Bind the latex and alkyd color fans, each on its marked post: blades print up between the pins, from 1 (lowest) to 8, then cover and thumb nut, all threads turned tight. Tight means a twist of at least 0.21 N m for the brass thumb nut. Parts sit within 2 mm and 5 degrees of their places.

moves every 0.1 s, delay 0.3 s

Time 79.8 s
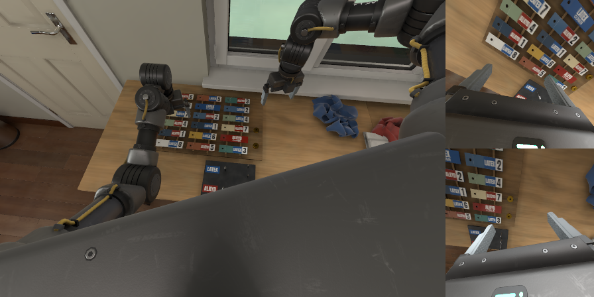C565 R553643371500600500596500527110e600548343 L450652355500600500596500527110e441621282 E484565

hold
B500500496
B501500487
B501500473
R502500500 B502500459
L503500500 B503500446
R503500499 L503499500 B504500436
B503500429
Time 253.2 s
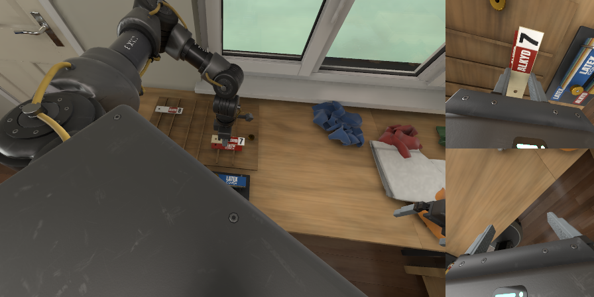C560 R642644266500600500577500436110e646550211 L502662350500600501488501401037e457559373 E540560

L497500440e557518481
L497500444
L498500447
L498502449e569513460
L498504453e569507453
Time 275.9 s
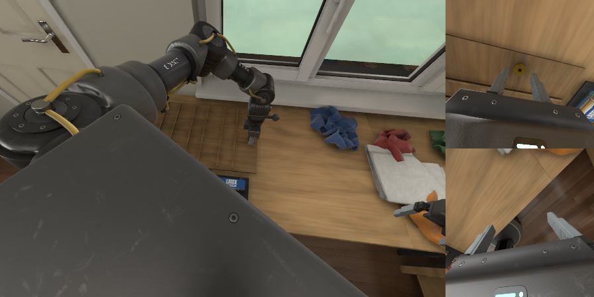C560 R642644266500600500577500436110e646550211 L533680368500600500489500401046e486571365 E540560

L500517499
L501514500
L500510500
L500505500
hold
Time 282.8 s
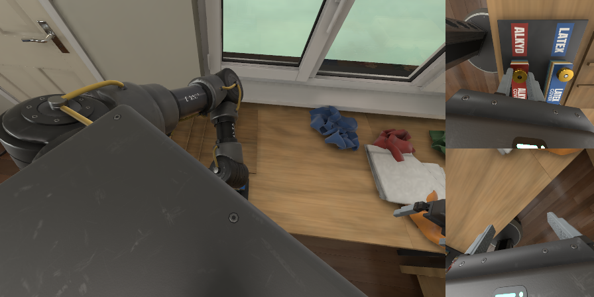C560 R642644266500600500577500436110e646550211 L489677291500600500534500594029e498592350 E540560

L501500499500559500500e499501501
L501500499500560500500
L501500499500560500500
L501500499499560500500e498500501
L501500499500560500500
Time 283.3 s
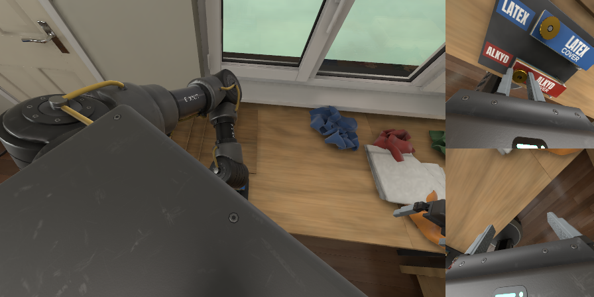C560 R642644266500600500577500436110e646550211 L489677291500600500600500506029e497593350 E540560

L501500499500556500500
L500500499500537500500
hold
hold
L500500499500500500500
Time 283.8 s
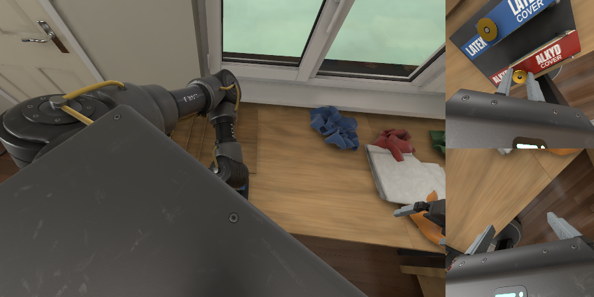C560 R642644266500600500577500436110e646550211 L489677291500600500563500422029e497593350 E540560

hold
L500501499500500500510
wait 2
L500500500
L500499500500496500500
L500498501500476500500
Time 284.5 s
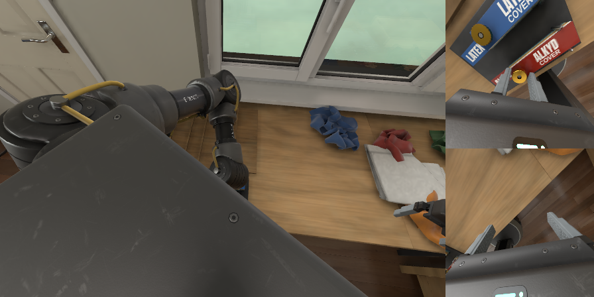C560 R642644266500600500577500436110e646550211 L489677291500600500552500415039e496593350 E540560

L500498500500453500500
L500498500500441500500e503496501
L500499500500439500500
L500500500500440500500
L499500500500439500500e502499500
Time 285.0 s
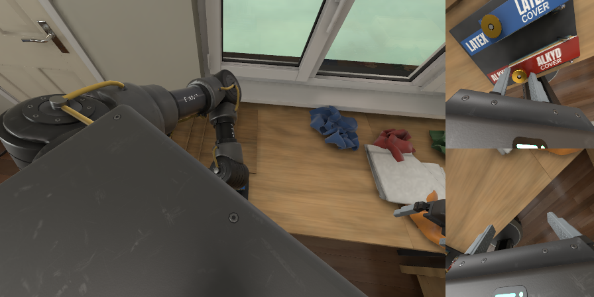C560 R642644266500600500577500436110e646550211 L489677291500600500577500436039e497593350 E540560

L499500500500438500500
L500500500500439500500e503497500
L500500500500438500500
L500500500500439500500
L500500500500440500500
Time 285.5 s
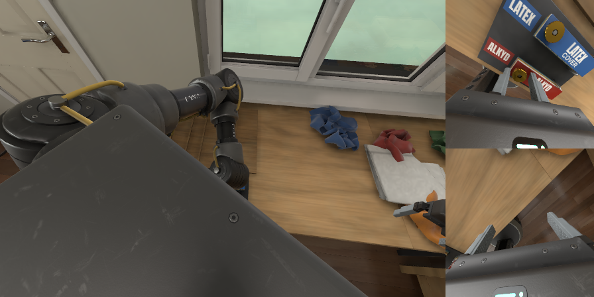C560 R642644266500600500577500436110e646550211 L489677291500600500593500538039e498592350 E540560

L500500500500439500500e504497499
L500500500500439500500
L500500500500439500500
L500500499500439500500
L500500500501439500500
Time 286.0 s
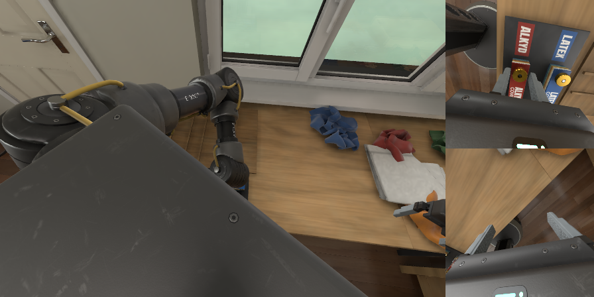C560 R642644266500600500577500436110e646550211 L489677291500600500508500600039e499591350 E540560

L500500500501440500500e507498497
L500499500500439500500
L500500500500438500500
L499500500500439500500e504497500
L499500500500439500500
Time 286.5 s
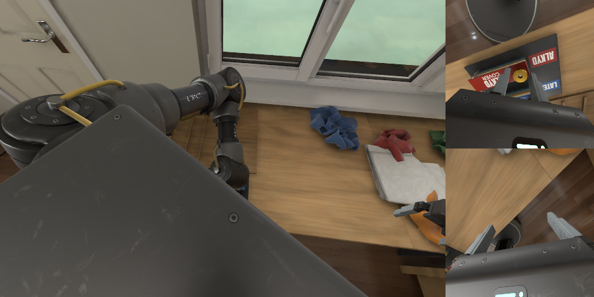C560 R642644266500600500577500436110e646550211 L489677291500600500416500554039e500590350 E540560

L500500500500439500500
L501500500500439500500
L500500500500443500480
L500500500500463500500
hold
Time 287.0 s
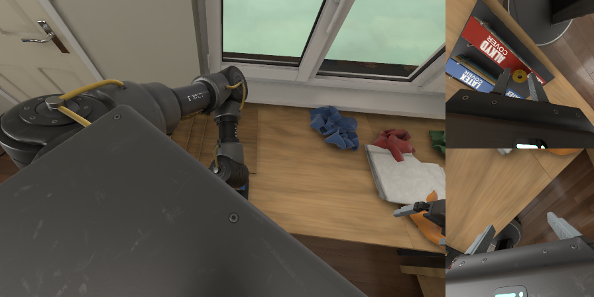C560 R642644266500600500577500436110e646550211 L489677291500600500409500459039e501589350 E540560

hold
L500499500500504500500
L500499500500524500500
L500500500500547500500e500499500
L500500500500559500500
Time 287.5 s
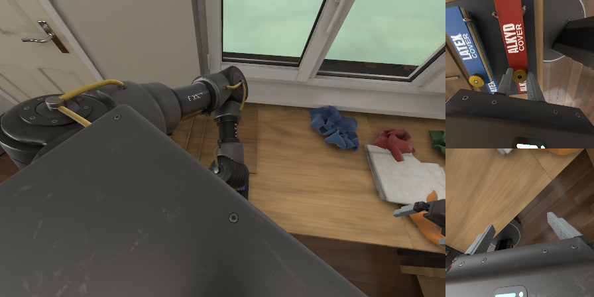C560 R642644266500600500577500436110e646550211 L489677291500600500452500412029e501589350 E540560

L500500500500561500500
L500500500500561500500
L501500500500562500500
L501500500500561500500e501500500
L501500500500562500500
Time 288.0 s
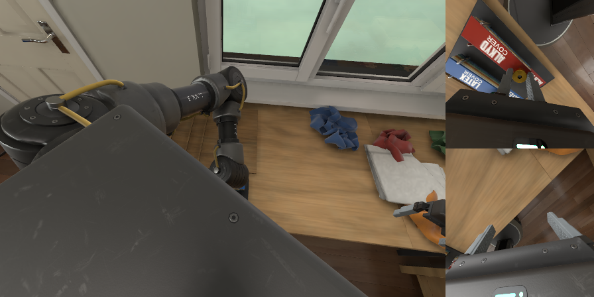C560 R642644266500600500577500436110e646550211 L489677291500600500405500469029e500590350 E540560

L501500500500562500500
L501500500500561500500
L501500500500560500500
L501500500500561500500e501499500
L501500500500561500500
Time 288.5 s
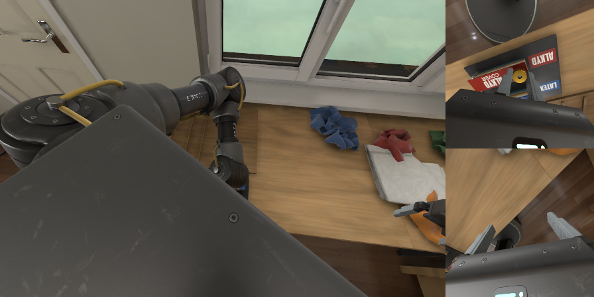C560 R642644266500600500577500436110e646550211 L489677291500600500422500563029e500590350 E540560

L502500500500561500500
L502500500500562500500
L502500499500562499500
L501500499500562499500
L501500499500561500500e500501500
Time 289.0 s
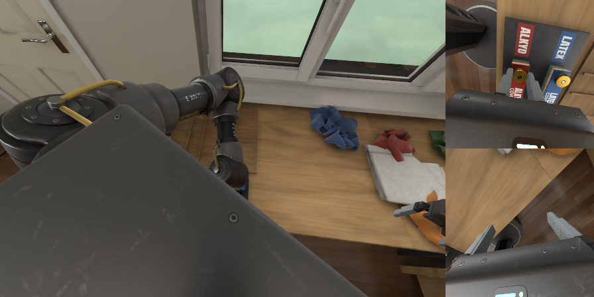C560 R642644266500600500577500436110e646550211 L489677291499600500529500596029e499591350 E540560

L501500499500561500500
L501500499499562500500
L501500499499561500500e498500501
L501500499500561500500
L501500499500562500500
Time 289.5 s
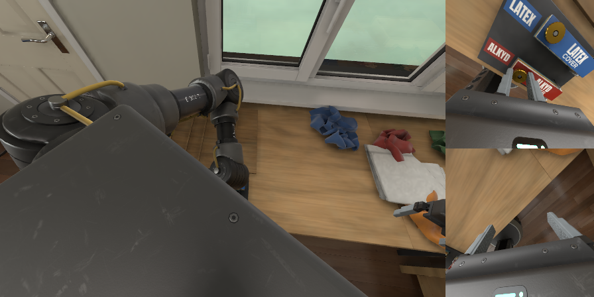C560 R642644266500600500577500436110e646550211 L489677291500600501598500517029e498592350 E540560

L501500499500557500500
L500500499500537500500
hold
hold
hold
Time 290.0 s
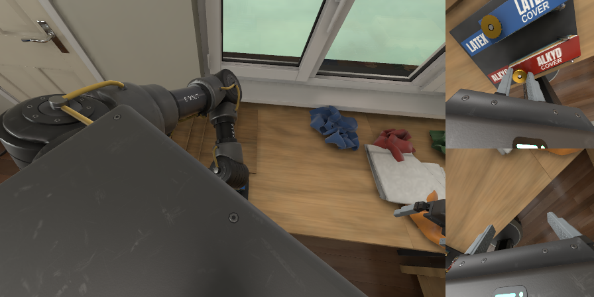C560 R642644266500600500577500436110e646549211 L489677291500600500562500421029e497593350 E540560

L500500499500500500510
hold
hold
hold
L500500500500487500500
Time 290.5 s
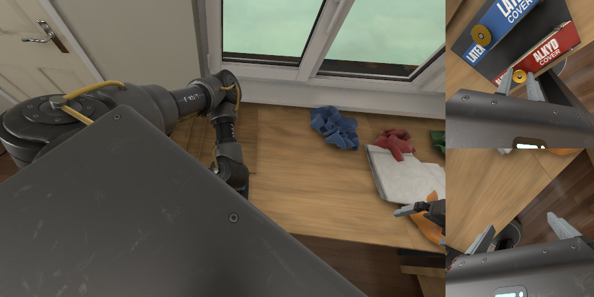C560 R642644266500600500577500436110e646549211 L489677291500600500551500414029e497593350 E540560

L500500501500464500500
L500500501500446500500e501496501
L499499500500440500500
L500499499500439500500
L500500499500439500500e501500502
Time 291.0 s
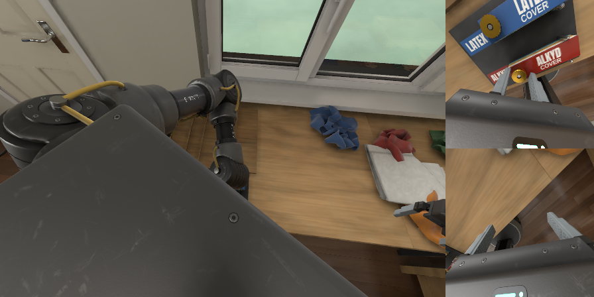C560 R642644266500600500577500436110e646549211 L489677291500600500569500428039e497593350 E540560

L500500500500439500500
L499500500500439500500e502498500
L500500500500438500500
L500500500500438500500
L500500500500439500500e502498499
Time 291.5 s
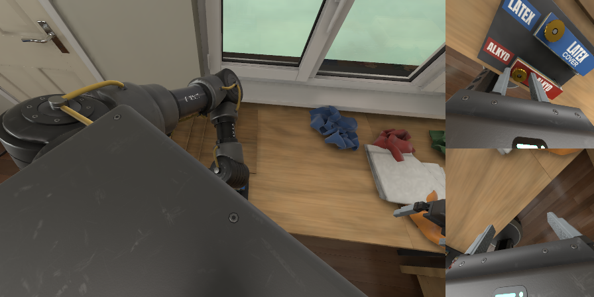C560 R642644266500600500577500436110e646550211 L489677291500600500593500537039e498592350 E540560

L500500500500439500500
L500500500501439500500
L500500500501439500500
L500500500500439500500e503497499
L500500500500439500500
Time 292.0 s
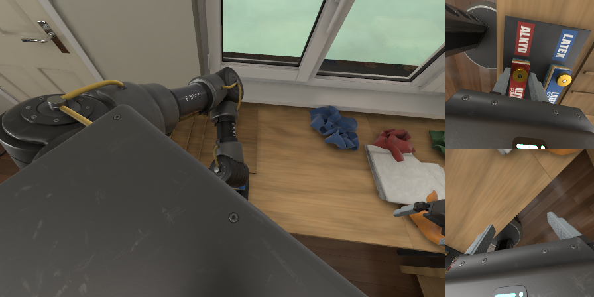C560 R642644266500600500577500436110e646550211 L489677291500600500509500600039e498591351 E540560

L500499500500439500500
L499500500500439500500
L500500500500440500500
L500500500500439500500e504497498
L500500500500439500500
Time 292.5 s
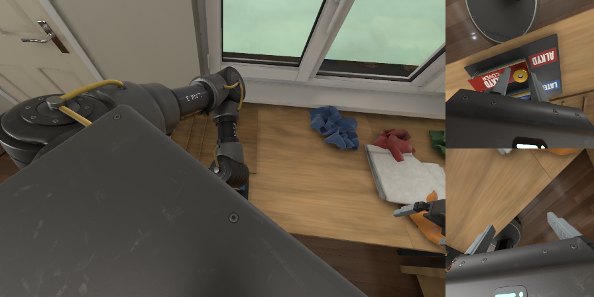C560 R642644266500600500577500436110e646550211 L489677291500600500422500563039e499590350 E540560

L500500500500439500500
L500500500500439500500
L500500500500439500500
L499500500500452500480
L500500500500475500500
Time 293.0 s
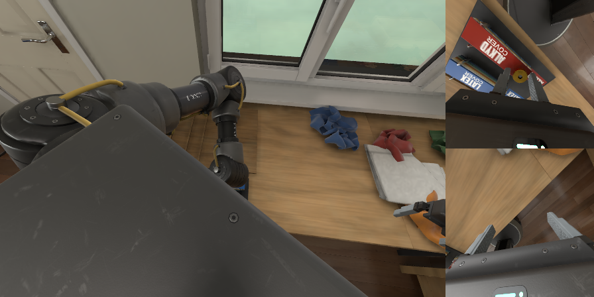C560 R642644266500600500577500436110e646550211 L489677291500600500413500451039e500590350 E540560

hold
hold
L500499500
hold
L500499500500514500500e503497499
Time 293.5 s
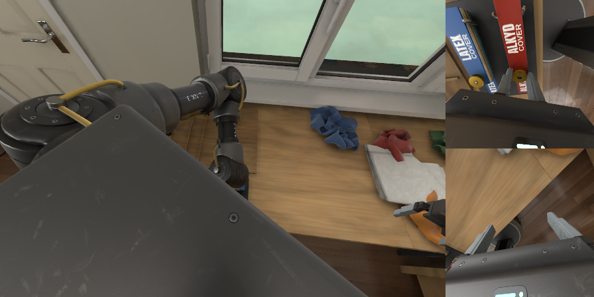C560 R642644266500600500577500436110e646550211 L489677291500600500452500412029e500590350 E540560

L500500500500537500500
L500500500500554500500
L500500500500560500500
L500500500500561500500
L500500500500562500500e502500499
L501500501500562500500
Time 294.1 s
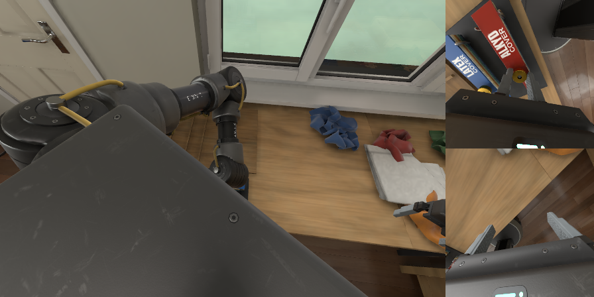C560 R642644266500600500577500436110e646550211 L489677291500600500419500442029e500590350 E540560

L501500501500562500500
L501500501500561500500
L501500500500560500500
L501500500500560500500
L502500500500561499500e502498499
